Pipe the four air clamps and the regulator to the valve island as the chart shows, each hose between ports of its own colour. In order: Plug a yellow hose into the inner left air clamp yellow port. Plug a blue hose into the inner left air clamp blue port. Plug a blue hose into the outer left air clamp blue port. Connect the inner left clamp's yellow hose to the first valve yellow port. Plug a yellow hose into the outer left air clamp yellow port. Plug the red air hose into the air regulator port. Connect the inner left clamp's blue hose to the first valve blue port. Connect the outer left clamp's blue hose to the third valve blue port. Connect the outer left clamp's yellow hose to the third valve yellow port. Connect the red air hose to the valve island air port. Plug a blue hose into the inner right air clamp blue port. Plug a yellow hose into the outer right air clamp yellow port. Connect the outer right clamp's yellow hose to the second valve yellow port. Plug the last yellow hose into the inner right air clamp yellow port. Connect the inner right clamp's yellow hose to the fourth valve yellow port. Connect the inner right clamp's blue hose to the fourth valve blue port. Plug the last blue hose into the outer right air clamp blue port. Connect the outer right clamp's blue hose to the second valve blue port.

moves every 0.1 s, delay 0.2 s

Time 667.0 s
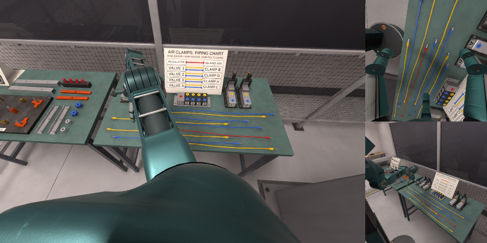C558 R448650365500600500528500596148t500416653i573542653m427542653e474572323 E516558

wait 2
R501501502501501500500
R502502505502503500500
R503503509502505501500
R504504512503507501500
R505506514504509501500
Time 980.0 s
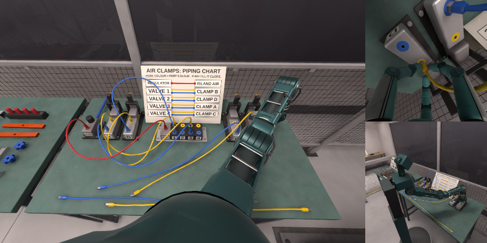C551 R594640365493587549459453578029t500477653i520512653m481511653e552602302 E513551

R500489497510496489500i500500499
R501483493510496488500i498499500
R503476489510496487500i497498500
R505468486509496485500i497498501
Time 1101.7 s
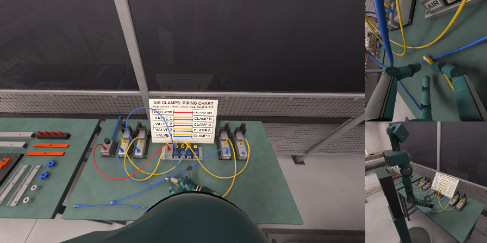C551 R486708309430562536555579471026t500479652i518510653m482511653e502650240 E513551

R503507507
R500508505
R497507503
R493504503
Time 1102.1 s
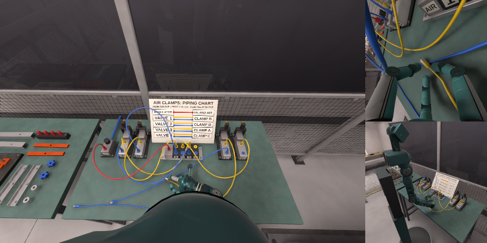C551 R487711312430562535555579473026t500479652i518510653m482511653e506650244 E513551

R491501504
R490501505
R491501504
R494501503
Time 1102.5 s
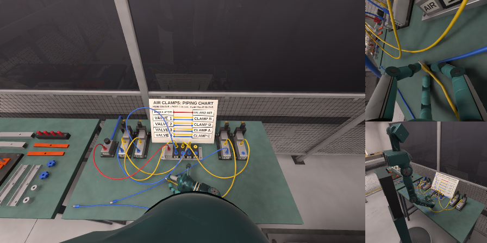C551 R484712314430562535555579473026t500479652i518511653m482511653e506650245 E513551

R497502501
hold
hold
Ri501501500
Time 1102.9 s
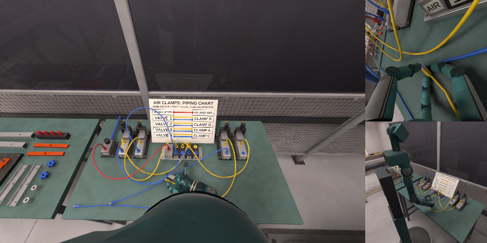C551 R482713315430562536555579473025t500479652i518510652m482511653e505650245 E513551

hold
hold
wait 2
R499502500t500505500i497498501m505497500
hold
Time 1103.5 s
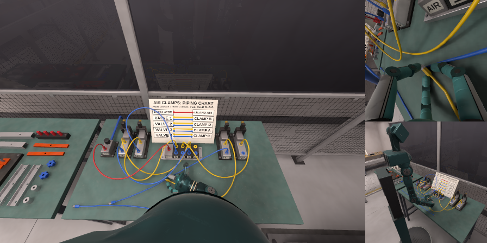C551 R482713315430562536555579473025t500479652i518510652m482510653e505650245 E513551

Rt500505500i496498500
R499502500t500505500i495497500m505497500
Rt500505500i495497500m505497500
R500500500t500505500i500500499m501500500
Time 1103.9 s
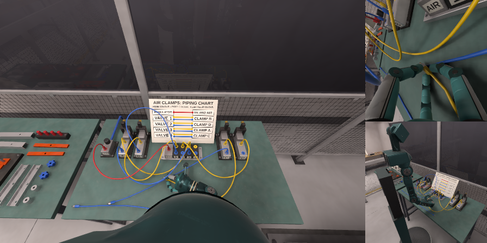C551 R482713315430562536555579473015t500485652i514508653m487508653e506650245 E513551

R500499500t500505500i501500499m500500499
R500496500t500505500
R499493499t500505500
R497491496t500505500
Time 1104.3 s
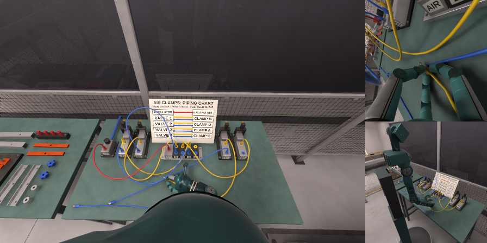C551 R482712315430562535555579473011t500491653i515508652m487508653e505650245 E513551

R492492490t500505500
R488494486t500505500
R485496482t500506497i492495497m508495496
R483497480t500517488i476486485m524486484
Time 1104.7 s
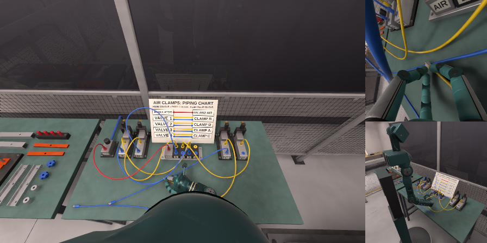C551 R478709310430562535555579473006t500498653i514508652m487507652e502650239 E513551

R485494482t500526479i465480471m535480470
R488491485t500526479i468481471m534480470
R492490491t500519485i476486480m526485479
R496492495t500513490i483490487m519489486
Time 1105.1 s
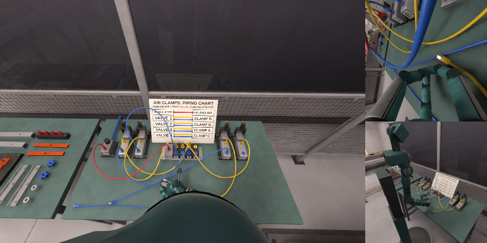C551 R473707303430562535555579473000t500500651i508505650m492505651e497649229 E513551

R499495498t500507495i491495494m511494493
Rt500501498i499500499m503498498
Rt500498500i503502501m499501500
Rt500495502i503502503m498501502
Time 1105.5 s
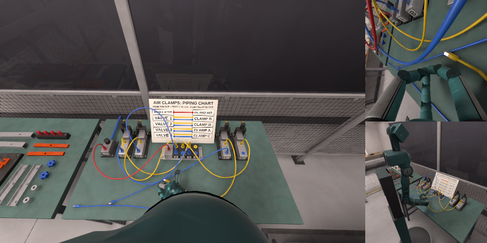C551 R471704302430562535555579473001t500497650i511506650m490506651e496649226 E513551

Rt500486502i505503503m495503502
R502501502500499500500t500482501i508504501m491505501
R506502503t500484500i507504500m491505500
R510503506500498500500t500491500
R513503507500496500500t500497500m497502500
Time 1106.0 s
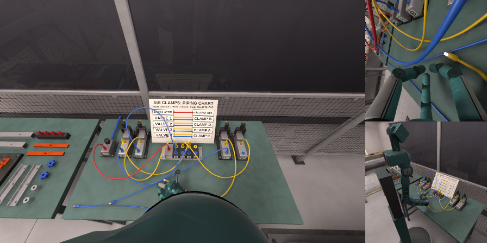C551 R473705303429562535555579473023t500480652i517510652m483510652e496649228 E513551

R516504509500496500500
R517505509500496500500t500501500m501500500
R516504508500496500500i499500500
R515503508500497500500
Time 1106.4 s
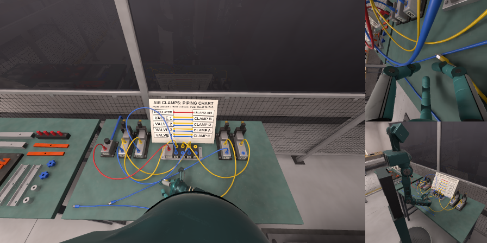C551 R479706306427561531557579477029t500477652i520511653m480512652e500650237 E513551

R512503506500497499500t500501500i499499500m501499500
R508502504
R503501502499499500500
hold
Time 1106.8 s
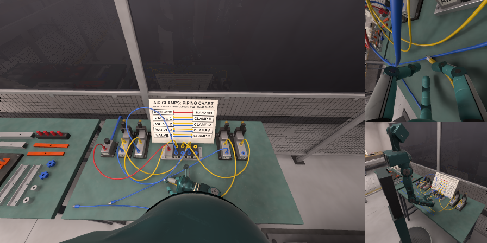C551 R484708308426561528558579479027t500479652i519511653m481511652e505650243 E513551

hold
hold
hold
hold
hold
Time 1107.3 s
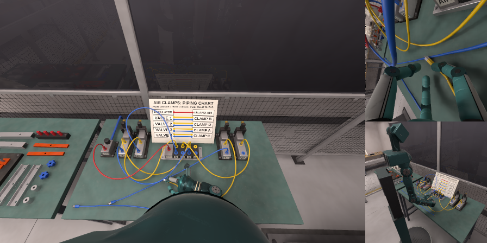C551 R484708309426561528558579479026t500479652i519511653m481511652e505650244 E513551

R497501503
R493503507
R490504510500499500500
R490506511
R492505505500499500500
R495504497500498500500
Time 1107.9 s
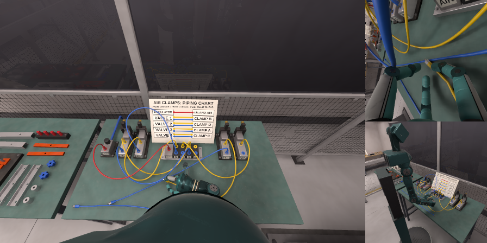C551 R481709312426562527558579479026t500479652i519511653m481511652e506650247 E513551

R496502491500497500500
R496501489501497500500
R496500489501498500500
R497500492500498500500
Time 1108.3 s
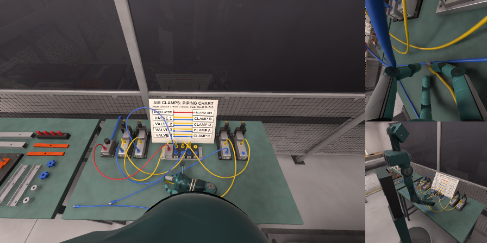C551 R478711310425561524559579482026t500479652i519511653m481511652e506650246 E513551

R499501497
R500502501
R501504503500499500500
R501505503
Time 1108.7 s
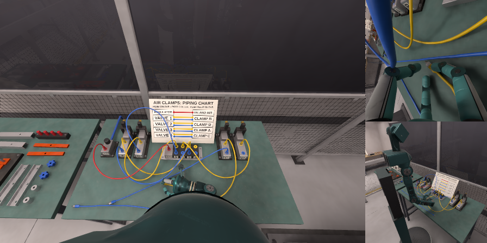C551 R478711308425561523559579483026t500479652i519511653m481511652e506650245 E513551

R501505502
R500504500
hold
hold
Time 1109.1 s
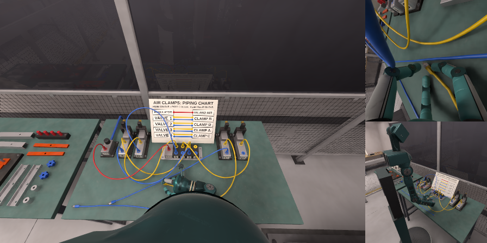C551 R478713309424561522559579483026t500479652i518511652m482510652e507650248 E513551

hold
hold
hold
hold
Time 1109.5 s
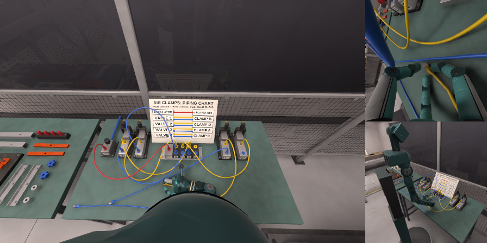C551 R478713309424561522559579483025t500479652i518510652m482510652e507650248 E513551

R500501500m498501501
R499500501
R499500502500498500500
R498501503500497500500
R499502503m498501501
R499503502
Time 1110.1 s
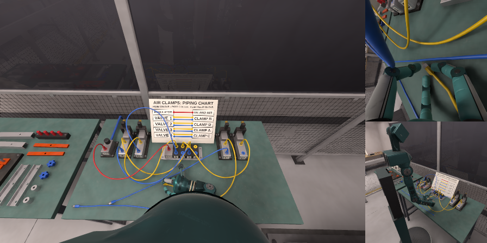C551 R478713309424561521559579484026t500479652i518510652m482510652e508650250 E513551

hold
R499503501
hold
hold
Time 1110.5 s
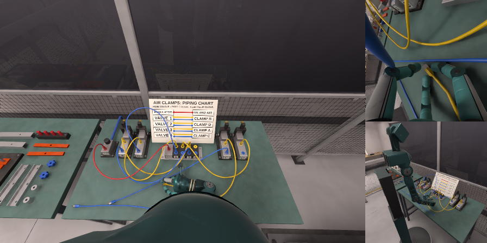C551 R477713310424561520559579485025t500479652i518510652m482510652e508650250 E513551

Rm497502502
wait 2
Rt500504501i497498501m503498501
Rm504498500
R499503501t500505500i496498500m504498500
Rt500506500i496498500m504498500
Rt500506499i500500501m499500500
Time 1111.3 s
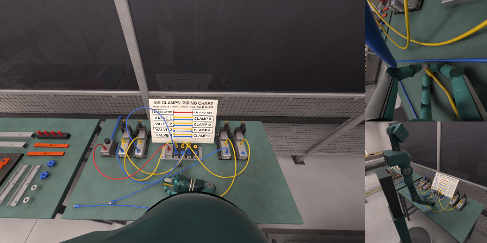C551 R477713310424561520559579485016t500483653i514508652m486508652e508650250 E513551

Rt500505500i501500500
Rt500505500
Rt500505500
Rt500505500
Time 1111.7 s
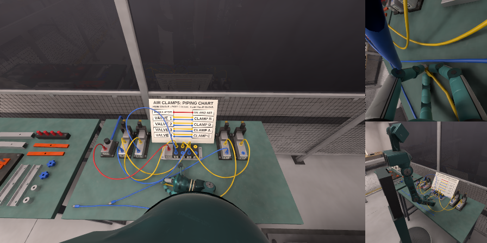C551 R477713310424561521560579485012t500488652i513508652m487508652e508650250 E513551

Rt500505500
Rt500502500
Rt500512493i485492492m514492492
Rt500522484i472484479m528484480
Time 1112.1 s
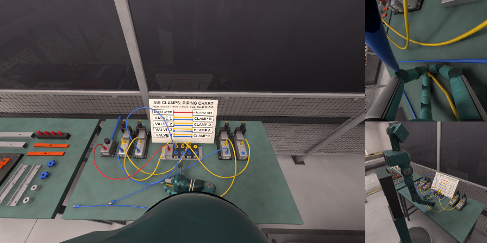C551 R477713310424561520560579485009t500493653i514508652m487508652e508650250 E513551

Rt500524482i469482475m531482476
Rt500520485i473484478m527484478
Ri472484477m528484477
Ri471483476m529484476
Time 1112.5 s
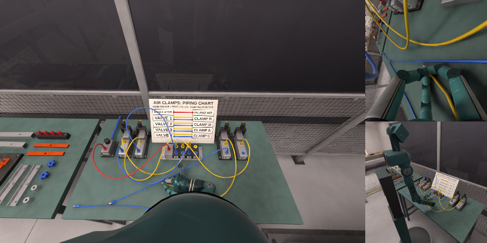C551 R477713310424561520560579485000t500499649i510506650m490506650e508650250 E513551

Rt500520485i470483475m529483475
R500500500t500521484i470483474m530483474
R500498499i469482473m531482473
R500495498t500522484i468482472m532482472
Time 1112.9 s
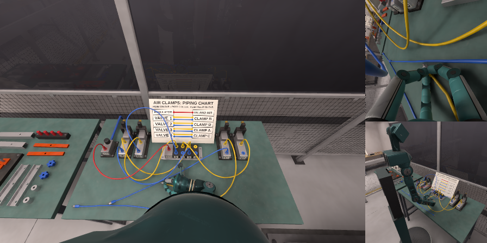C551 R477713310424561520560579485000t500499649i510506650m490506650e508650250 E513551

R500491496t500522483i467481471m533481471
R500491489t500523482i467481469m533481469
R500492481t500524481m533481470
R499493476
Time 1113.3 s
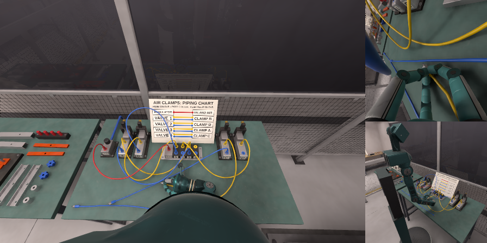C551 R477711308424562520560579485000t500499649i510506650m490506650e506650246 E513551

R499492477
R499490482
R500490490
R500493496
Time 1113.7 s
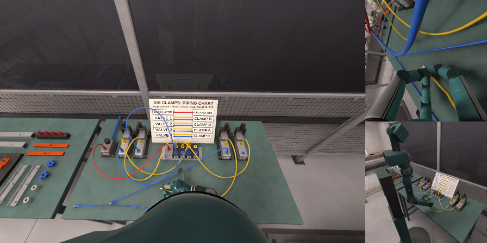C551 R477707299424562521560579485000t500499649i510506650m490506650e500650237 E513551

hold
R500499500
hold
hold
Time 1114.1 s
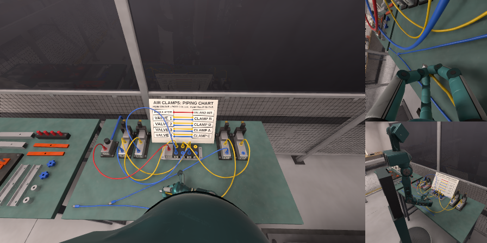C551 R477705297424562520560579485000t500499649i510506650m490506650e499650235 E513551

R501496500500500499500
R503492502501500497500
R510488504503500492500
R518485507505501487500
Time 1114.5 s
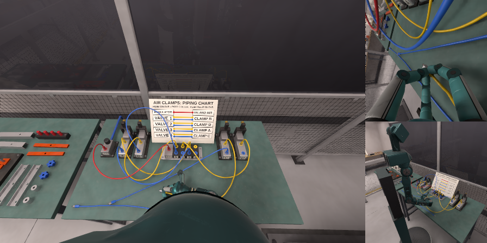C551 R478702297426564521562577486000t500499649i510506650m490506650e499650234 E513551

R527484511507501480500
R533484515510500474500
R537482519512499471500
R537480521514498470500
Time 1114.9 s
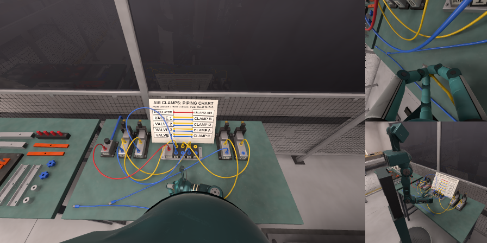C551 R489697302446579529581558492000t500499649i510506650m490506650e496650232 E513551

R533477522516496471500
R528475521517494472500
R522472520517491472500
R517470520517489473500
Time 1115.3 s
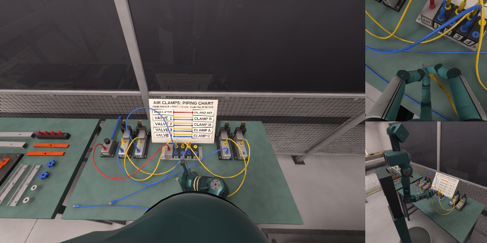C551 R505687311481587546598519506000t500500649i510506650m490506650e497650232 E513551

R515470520518487474500
R514473521517486474500
R513479523515484474500
R513485526512483474500
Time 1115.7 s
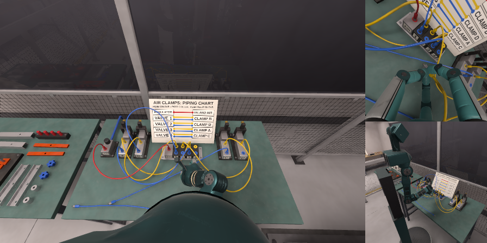C551 R513675321503575566594475524000t500500649i510506650m490506650e499650232 E513551

R513492530509481474500
R513499533506480475500
R512505536502479476500
R509510539498478476500
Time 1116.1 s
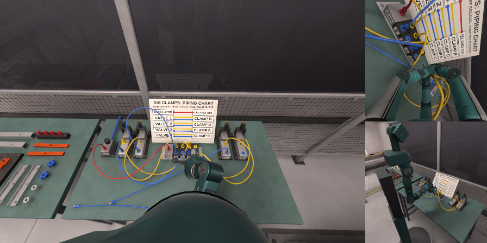C551 R519670334509562578568439541000t500500649i510506650m490506650e503650240 E513551

R506515540494477477500
R504519538491477478500
R502524532489479481500t500496502i499499500m501500500
R500527525489483485500t500508495i484491490m516491490
